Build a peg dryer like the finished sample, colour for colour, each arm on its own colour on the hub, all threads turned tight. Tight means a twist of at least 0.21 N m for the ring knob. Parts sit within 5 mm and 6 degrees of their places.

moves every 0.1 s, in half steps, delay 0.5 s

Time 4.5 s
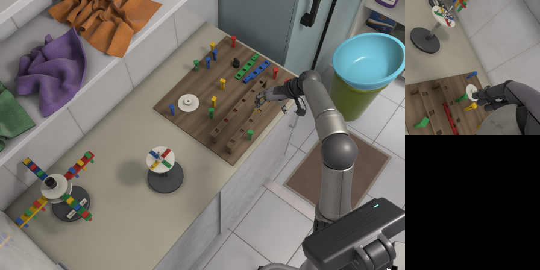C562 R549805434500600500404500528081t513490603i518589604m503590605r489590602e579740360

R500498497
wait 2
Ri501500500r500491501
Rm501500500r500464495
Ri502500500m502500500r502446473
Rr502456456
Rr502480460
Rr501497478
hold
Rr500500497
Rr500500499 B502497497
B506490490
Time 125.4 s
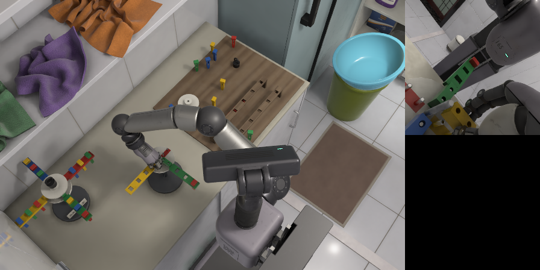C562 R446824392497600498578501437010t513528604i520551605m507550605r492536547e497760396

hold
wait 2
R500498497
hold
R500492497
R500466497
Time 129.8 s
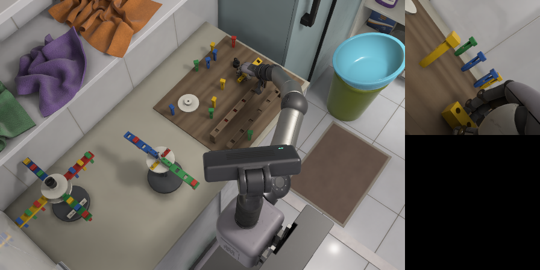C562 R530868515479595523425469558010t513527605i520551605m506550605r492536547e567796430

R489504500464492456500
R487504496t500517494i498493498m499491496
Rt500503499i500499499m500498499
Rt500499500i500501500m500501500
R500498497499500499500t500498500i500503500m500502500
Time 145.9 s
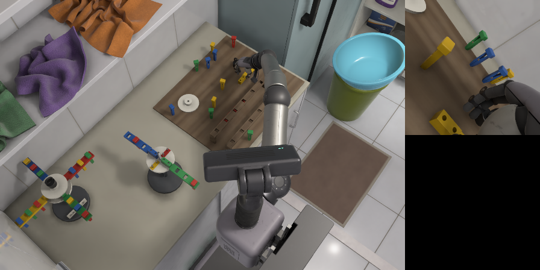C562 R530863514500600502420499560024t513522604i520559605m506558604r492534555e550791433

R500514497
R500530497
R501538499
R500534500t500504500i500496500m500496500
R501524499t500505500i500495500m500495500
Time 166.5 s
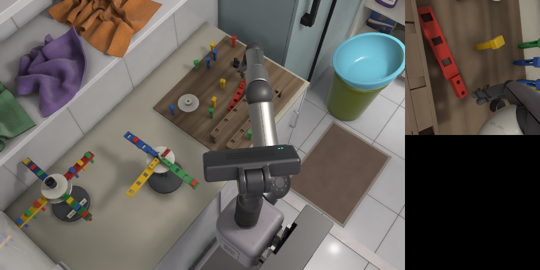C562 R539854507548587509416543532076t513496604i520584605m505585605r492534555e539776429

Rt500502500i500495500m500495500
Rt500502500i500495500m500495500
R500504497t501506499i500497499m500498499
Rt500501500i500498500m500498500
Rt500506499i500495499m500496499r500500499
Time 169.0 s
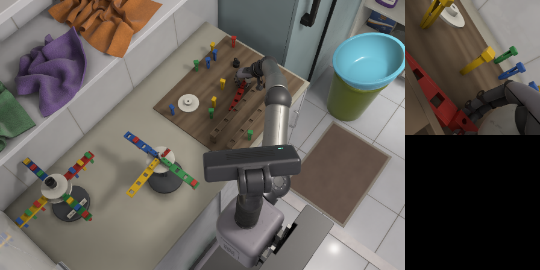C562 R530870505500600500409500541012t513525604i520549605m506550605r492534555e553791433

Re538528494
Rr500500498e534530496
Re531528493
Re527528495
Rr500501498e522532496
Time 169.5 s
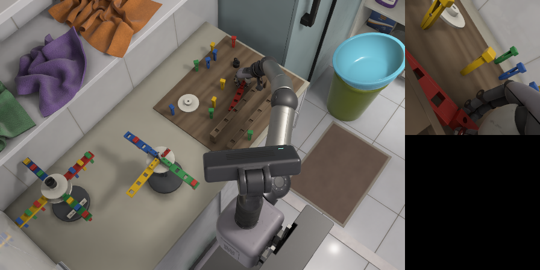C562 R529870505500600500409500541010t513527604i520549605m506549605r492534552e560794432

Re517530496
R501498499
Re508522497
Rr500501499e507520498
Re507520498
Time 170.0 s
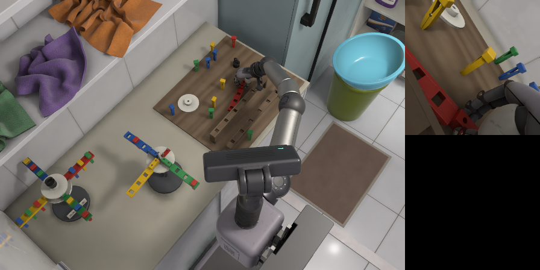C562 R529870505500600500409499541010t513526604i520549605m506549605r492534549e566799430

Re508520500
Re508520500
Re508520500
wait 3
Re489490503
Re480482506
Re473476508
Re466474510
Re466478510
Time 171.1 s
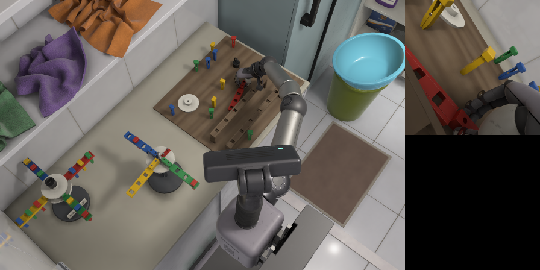C562 R530870505500600500409500541010t513526604i519549605m506549605r492536547e566800430

Re461478510
Re459480509
Re455480507
Re456486509
Re454490509
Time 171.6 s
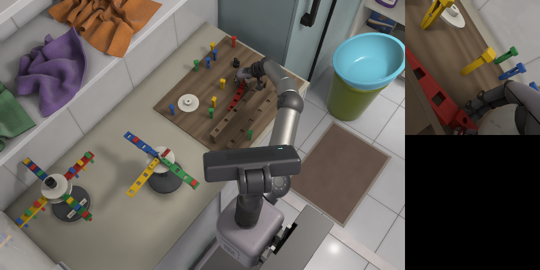C562 R529870505500600500409499541010t513526604i519549605m506549605r492536547e562795431

R499498499500500500500e448494506
Re445498506
R499498499e444502505
Re445506504
Re445512504
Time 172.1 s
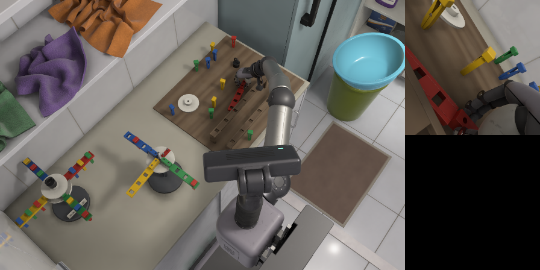C562 R530870505500600500409500541010t513526604i519549605m506549605r492536547e554791433

Re443518502
Re445522501
R499476499503502500500e452502499
R499442499504506501500e463466490
R499398499510528507500e465412476
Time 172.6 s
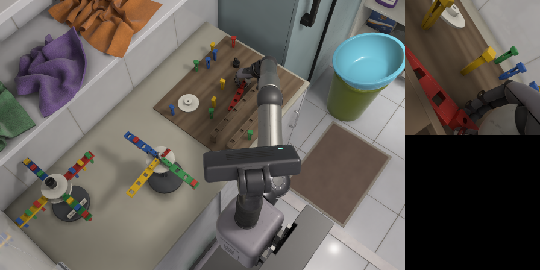C562 R530870505500600500409500540010t513526604i519549605m506549605r492536547e543791434

R498364496515558514500e463366455
R494344486516586518500e450338427
R485340469515602519500e438334402
R466358442511608521500e421348379
R445388412507610522500e404370357
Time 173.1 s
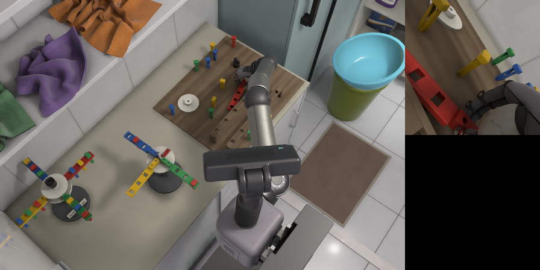C562 R529864505499600502410498544010t513526604i519549605m506549605r492536547e534788433

R426424386502610524500e389402343
R415454368498610526500e383434332
R409474359495610526500e401452333
R408482358494610524500
R405484358492608523500
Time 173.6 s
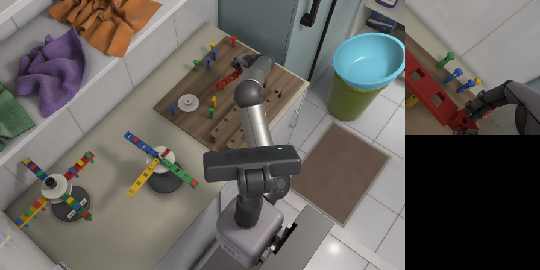C562 R524836500491598515454483587010t513526604i519549605m506549605r492536547e521758414

R405484358490608523500
R402482358488608522500e540460439
R399482358485608522500e543472477
R395480360484606520500e537484513
R392478360482606519500e527496541
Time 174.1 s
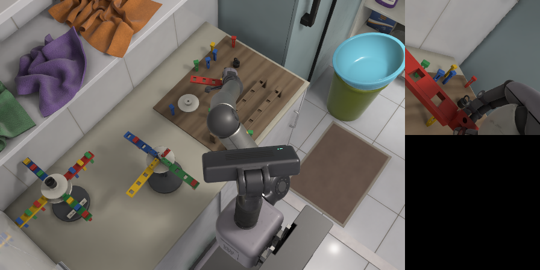C562 R506829475487597521527483595010t513526604i519549605m506549605r492536547e505747384

R392478360481608518500e512510563
R394476361479608516500e499524578
R395476363478610512500e486538585
R394476364475610510500e475550589
R397478370475608504500e465562585
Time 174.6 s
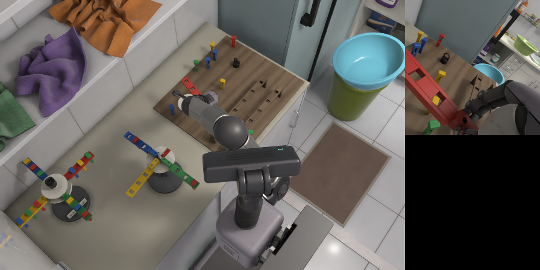C562 R488827449489597523584497554010t513526604i519549605m506549605r492536547e511742378

R399480374475606501500e461570581
R415492394476592497500e466576578
R434506421477574495500e473574573
R458514451483550495500e483560557
R478512477
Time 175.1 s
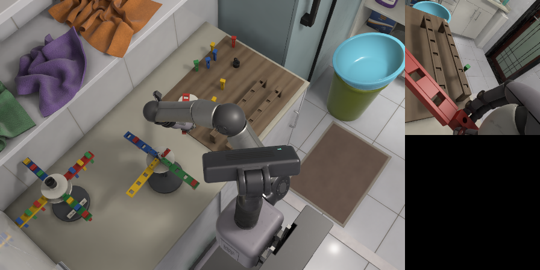C562 R468823422495599515599507485010t513526604i519549605m506549605r492536547e508748392

hold
R496502496
hold
Rt501524490i498488495m499487493r500501500
hold
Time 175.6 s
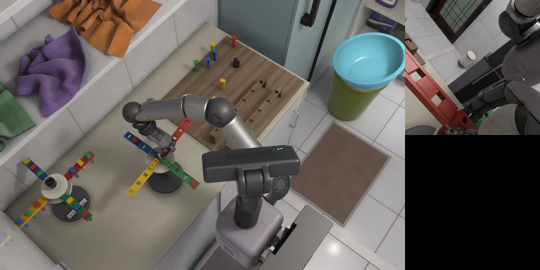C562 R456824407503600503581499442010t513526604i519549605m506549605r492536547e503760404

hold
hold
R501500499
hold
hold
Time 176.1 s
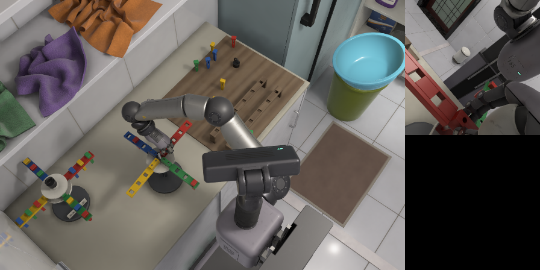C562 R456824407503600502580499440010t513526604i519549605m507549605r492536547e503761404

R501498499
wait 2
R500500500500506500500
R499502501497510500500e505510513
R499504501t502525490i499489496m497486493
R499506499e505514518
R500508497e504514517
R500510497e504514517
R500510497e502512513
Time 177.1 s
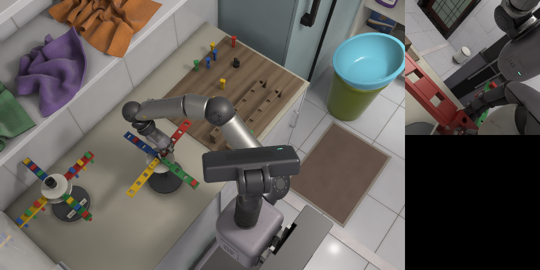C562 R456824407503600502579499439010t513526604i519549605m507549605r492536547e503761405

hold
hold
Rt503525489i497490496
R501498499
hold
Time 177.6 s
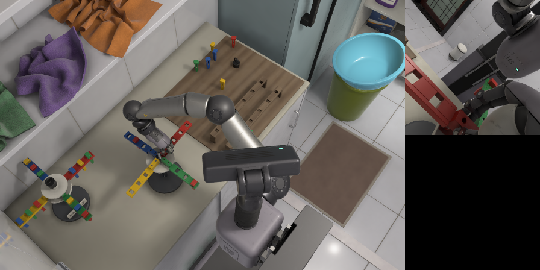C562 R456826407503600501577498437010t513526604i521549605m507549605r492536547e504764408

R501500499
R501506499
R500514497e500512508
R500518497e501516514
R500518497t502519493i499492497m498489494e502518515
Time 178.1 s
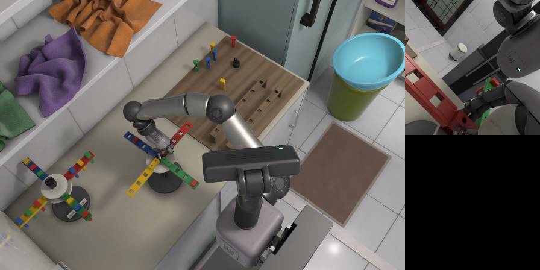C562 R456826407503600501577498437010t513526604i520549605m507549605r492536547e504765409

Rt501507498i500497499m499496498e502512513
R501508499t500499500i500501500m500501500
R501502499t500498500i499502500m500502500
R501498499t500497500i499503500m501503500
R500490497t500497500i500504500m501504500
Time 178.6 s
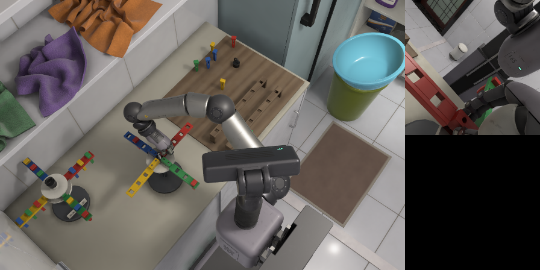C562 R456829407503600501577498437010t513526604i520549605m507549605r492536547e504766410

R500482497t500494500i500508500m500508500r500499504
R500470497t499496500m499507500r500498505
R500460497m498505500r500498506
R500466497r500499504
Rr500499503
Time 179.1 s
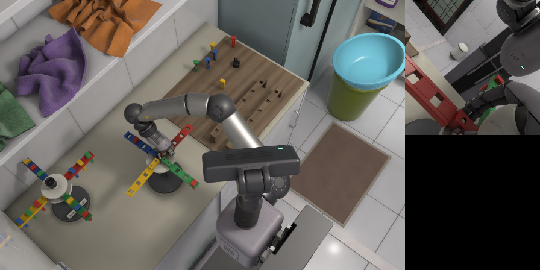C562 R456830407503600501577498437016t513523604i520552605m507552605r492536547e504767411

R500490497
Rr500500502
Rr500500501
hold
R500498503503496503500
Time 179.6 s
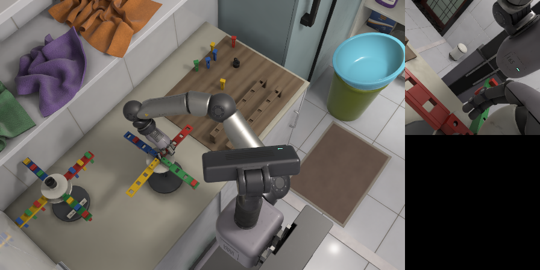C562 R456824407503600501577498437028t513519604i520559605m506560605r492534553e505765410

R504494525513474512500t500505500i500497500m500498500
R506488555524446525500t500502500i500499500m500499500
R508482580529422527500t501506499i500496499m500497499r500500499
R508480597531408523500t500499500i500501500m500500501r500500501
R507478604529402510500r500500501
R503476609524398498500m500501501
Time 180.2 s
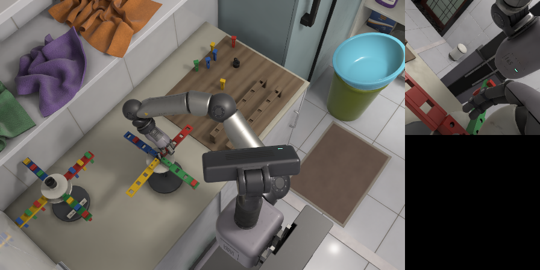C562 R455824407502600501578499437028t512518604i520559605m506560605r492534555e505765410

R502476610516398485500
R500476612506398476500r500500499
R500476609494402465500
R500478600486410460500
R500484574484436467500
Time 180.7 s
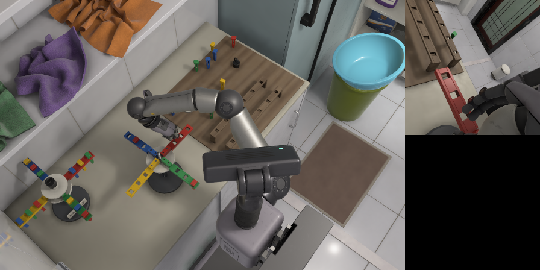C562 R456821424483598515597519486025t513521604i520558605m506559606r492534556e512760411

R500492541491462478500
hold
hold
hold
hold
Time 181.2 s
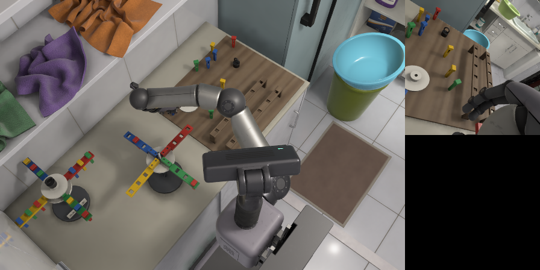C562 R457817445493600506587503549026t512520604i520559605m506559606r492534555e511763413

B500499500
B500493500
B500481501
B500466501
B500453501
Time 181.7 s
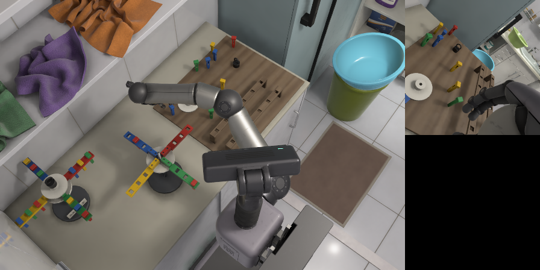C562 R457816448500600502581499558026t512520604i520559605m506559606r492534555e510764413

B500444501
B500438502
R501498499 B499436502
B499437502
B500442502
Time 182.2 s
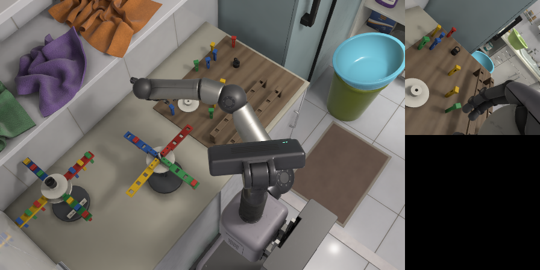C562 R464816457500600503581498558026t512520604i520559605m506559606r492534555e517764422

B500450501
B500461501
B500475501
B500489501
hold
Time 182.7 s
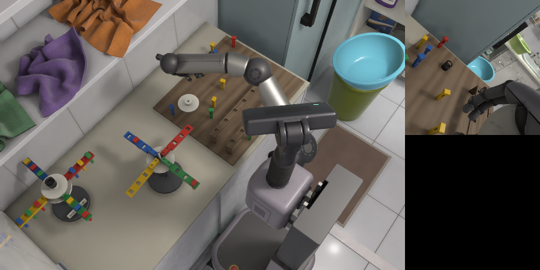C562 R485816482500600502581499559026t512520604i520559605m506559606r492534555e537764447

hold
hold
hold
hold
hold
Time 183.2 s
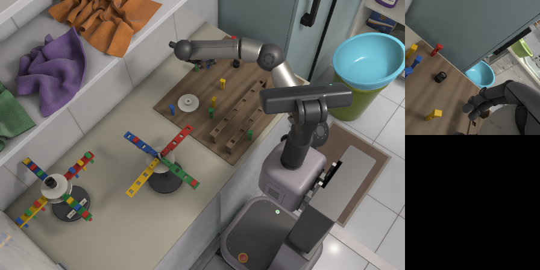C562 R491816491500600502581499559026t512520604i520559605m506559606r492534555e544764456

hold
R501516520500480500500
R502536545500458500500
R504560575499432499500
R504574593499416499500
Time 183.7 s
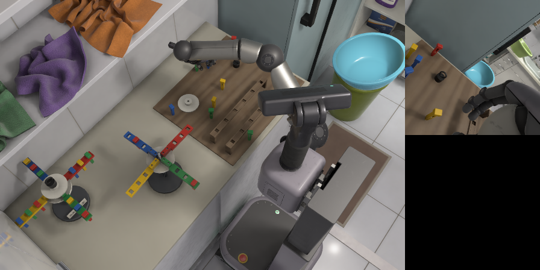C562 R491816491500600502581499559026t512520604i520559605m506559606r492534555e545764456

R504582602499406499500
R504584605500402500500
R503586606500400500500
R503586606500400500500
R504584605500404500500
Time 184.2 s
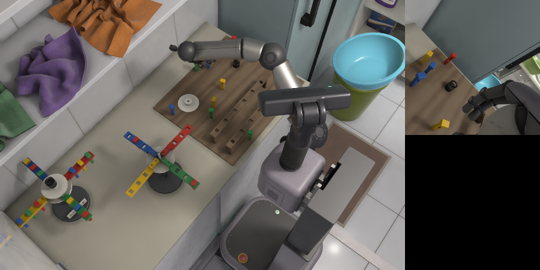C562 R491823500500600501561499579026t512520604i520559605m506559606r492534555e549766460

R504580596501410499500
R503570579503424500500
R504560558503444500500
R503540535501466501500
R502520515501482501500
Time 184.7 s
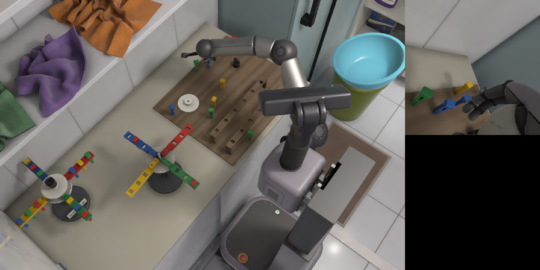C562 R492840520500600499501501600026t512520604i520559605m506559606r492534555e560775470

R500506506
hold
hold
hold
hold
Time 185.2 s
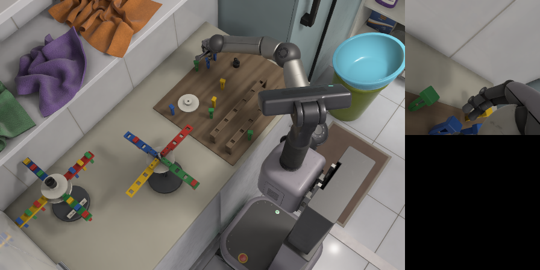C562 R492851532500600500465500594026t512520604i520559605m506559606r492534555e564784474

hold
R498496496
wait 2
R500508497
R500518497
R500526497
R499526499t500503500i500496500m500495499
R500522497t500504500i500495500m500494499
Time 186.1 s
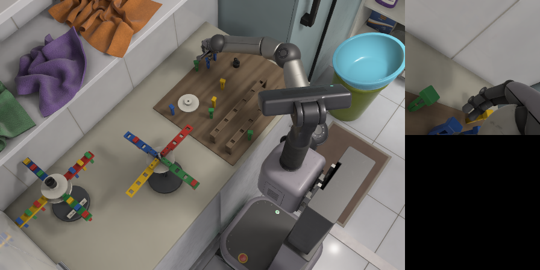C562 R492851532500600500464500593026t512520604i520559605m506559606r492534555e564785474

R501514499i500495500m500494500
R501506499t500504500i500495500m500495500
Ri500495500m500495500
Rt500503500i500495500m500495500
Rt500499500i500499500m500499500
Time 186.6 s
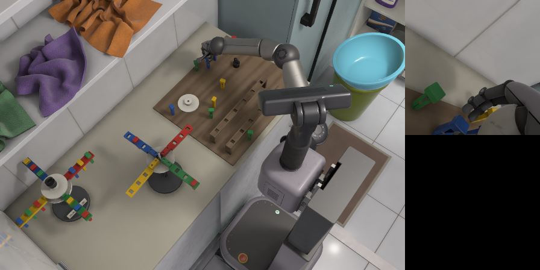C562 R492856532500600500464500593021t513522604i520556605m506555605r492534555e563786474

Rt501506499i500498499m499498499
Rt501512496i499496498m499496497r500500498
Rt501515495i499494498m499494497
Rr500500497
R497484489t501513496i499493497m500493497
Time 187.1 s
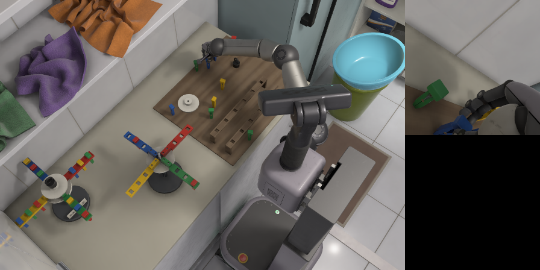C562 R492857532500600500464500593014t513524605i520550606m506550606r492534555e563787475

R490462475500498500500r500500498
R479440443500494500500r500500498
R464428404500490500500i499493498r500500498
R451424370501486501500
R443426349501484501500r500500498
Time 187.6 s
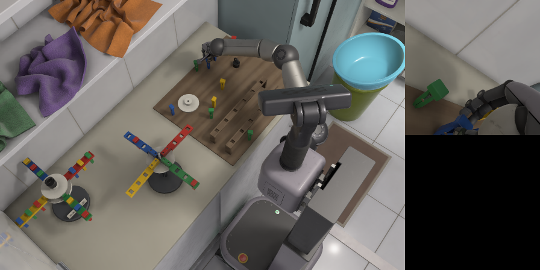C562 R492857532500600500464500593011t513526604i520551605m505550605r492534552e563787475

R441428340501482501500
R441428337501482501500
R440428335501482499500r500501499
R440430335501484499500
R441430334500484500500
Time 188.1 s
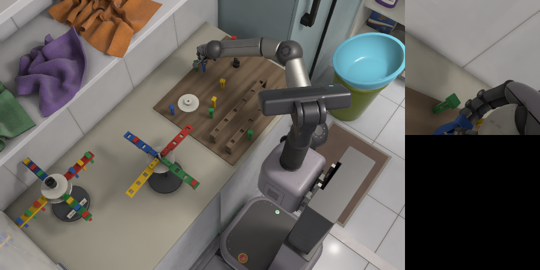C562 R485845515499600501458499591011t513526604i520550605m505550605r492534550e564777472

R447432334501484501500
R458432330501482501500r500501499
R472434327501482501500
R486434324501482501500
R498436322500482500500
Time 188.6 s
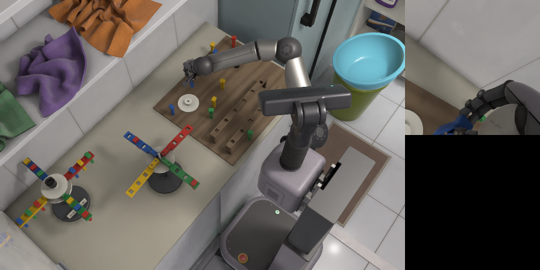C562 R473831484499600502448498585011t513526604i520550605m505550605r492535548e559766465

R508438323500482500500
R513440324500484500500
R514440323501484501500
R514440323501484501500
R515440321501482501500
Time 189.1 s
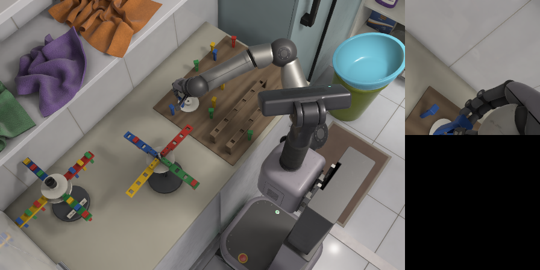C562 R468818451497600503439496579011t513526604i520550605m505550605r492536547e554756454

R517440322500482500500
R517446322500482500500
R515454321500482500500
R513488341501484501500
R511538379500486500500
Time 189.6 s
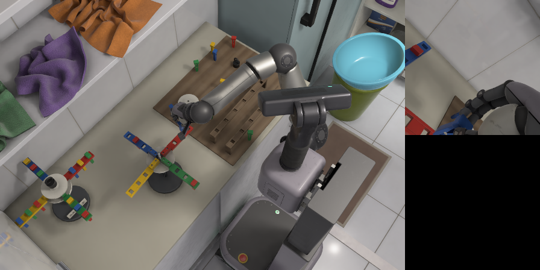C562 R470807418496600503430495572011t513526604i520550605m505550605r492536547e550747440

R507574425500490500500
R503586462
R502570486
R501544496
hold
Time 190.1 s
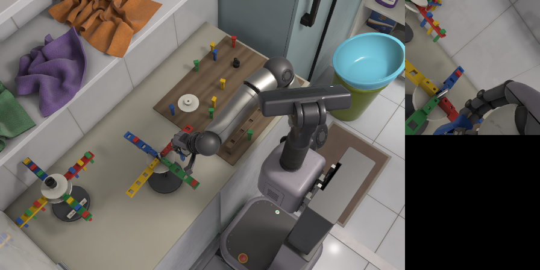C562 R473801386495600504423494563011t513526604i520550605m505550605r492536547e545743423

R500508500
hold
hold
hold
hold
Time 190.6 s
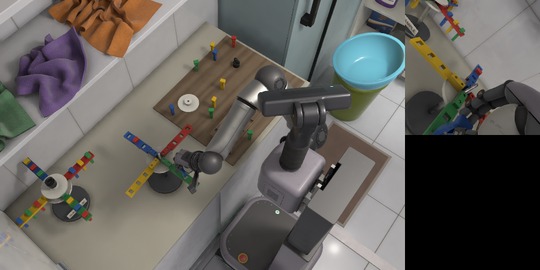C562 R473813381495600503421494561011t513526604i520550605m505550605r492536547e540745420

hold
R500500500
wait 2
R503502503501496501500
R504506504501494501500
R504508504503494503500
R501508501501496501500
R500512500
R499514499
R500512500
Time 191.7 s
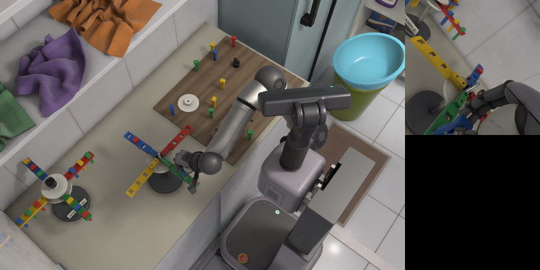C562 R473814381495600504421494561011t513526604i520550605m505550605r492536547e540745421

hold
hold
hold
hold
R497516500
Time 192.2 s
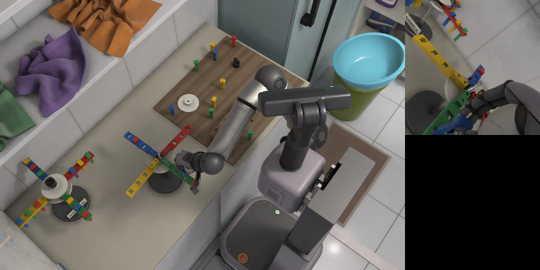C562 R473816382494600504419493559011t513526604i520550605m505550605r492536547e540745421

R497532500
R497546500
R499550501
R499548501
R499542501
R499534501
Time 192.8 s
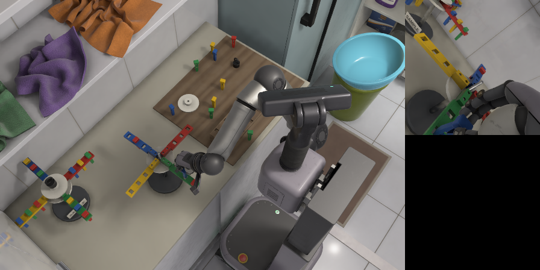C562 R473817382494600504419493559011t513526604i520550605m505550605r492536547e539746420

R500526500t501510497i498494498m500495498
R500516500t500503499i499498499m500498499
R500508500t500499500i500501500m500501500
Rt500498500i501502500m500502500
R500498500t500497500i501504500m500504500
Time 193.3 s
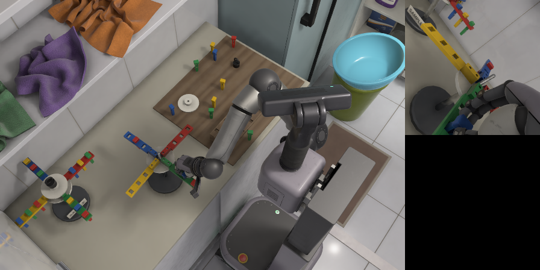C562 R473826382494600504419493559011t513526604i520550605m505550605r492536547e536748419

R500492500t500496500i500504500m500504500
R499484499t500496500i500506500m500506500r500499504
R499470499t500498500r500498505
R501460499r500498505
R501466499r500499505
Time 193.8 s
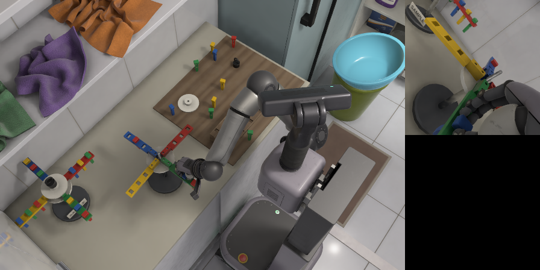C562 R473829382494600504419493559015t513524604i520552605m506552605r492536547e535748418

Rm500501500
hold
hold
hold
R510504534500510500500
